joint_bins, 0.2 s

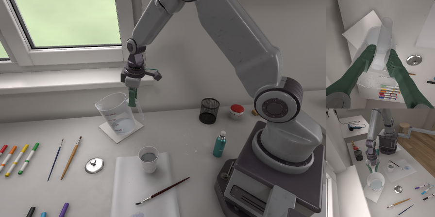R joints -1 43 95 6 34 -39, 488 25 174, 15 6 -99, -57 82 -3, 16. Camera 53 392 560, 49 -63 -61, -79 -61 0

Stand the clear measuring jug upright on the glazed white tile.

131 136 124 139 117 119 1
